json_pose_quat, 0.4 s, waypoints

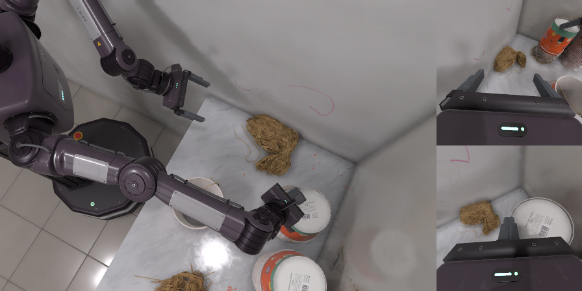R 709 -512 237, 66 31 -68, 37 -93 -6, 0. L 533 -166 269, 73 -36 -59, -41 -91 4, 110. Camera 439 -617 1262, 9 29 -95, 95 -30 0
{"right": {"position": [0.709, -0.512, 0.237], "rotation": [0.101, -0.902, -0.163, -0.386], "gripper": 0.000}, "left": {"position": [0.533, -0.166, 0.269], "rotation": [0.115, 0.872, -0.180, 0.440], "gripper": 0.110}}

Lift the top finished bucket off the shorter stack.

{"right": {"position": [0.708, -0.515, 0.235], "rotation": [0.105, -0.899, -0.175, -0.388]}, "left": {"position": [0.533, -0.165, 0.269]}}
